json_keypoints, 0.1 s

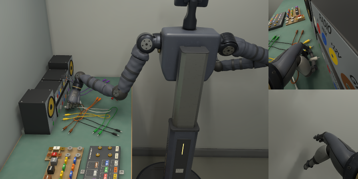R 448 -254 203, 71 0 -71, 71 0 71, 96, tips 15 -12 123, 21 106 124, 4 106 125, -13 107 122, -28 104 102. L 100 713 13, 5 40 -92, 99 8 9, 1, tips 18 -34 106, 20 -56 107, 7 -45 63, -10 -43 56, -22 -42 51. Base. Camera -1297 324 929, 88 -3 -48, -2 -100 2
{"right": {"points": [363.4, -253.8, 287.6, 407.5, -253.6, 161.8, 489.4, -253.5, 244.0], "thumb": [15.0, -12.1, 123.1], "index": [21.1, 105.7, 124.2], "middle": [4.0, 106.4, 125.3], "ring": [-12.5, 106.8, 121.6], "little": [-28.1, 104.4, 102.2]}, "left": {"points": [94.3, 664.9, 123.1, 110.7, 713.5, 14.0, 89.4, 711.8, 12.2], "thumb": [17.8, -34.1, 106.3], "index": [19.7, -56.3, 107.5], "middle": [6.6, -44.9, 62.6], "ring": [-10.0, -43.1, 55.7], "little": [-21.8, -41.7, 50.9]}, "base": [0.0, 0.0, 0.000]}

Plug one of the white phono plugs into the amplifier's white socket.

{"right": {"points": [363.6, -253.7, 287.5, 407.6, -253.5, 161.7, 489.5, -253.4, 243.9], "thumb": [14.9, -12.0, 123.1], "index": [21.1, 105.6, 124.2], "middle": [3.9, 106.3, 125.3], "ring": [-12.6, 106.7, 121.6], "little": [-28.1, 104.3, 102.2]}, "left": {"points": [94.5, 677.6, 123.0, 109.8, 724.9, 13.3, 90.0, 723.0, 11.5], "thumb": [18.0, -41.3, 103.1], "index": [20.3, -50.0, 104.3], "middle": [6.6, -44.4, 63.0], "ring": [-10.0, -42.7, 55.6], "little": [-21.4, -41.5, 51.0]}, "base": [0.1, 0.0, 0.000]}
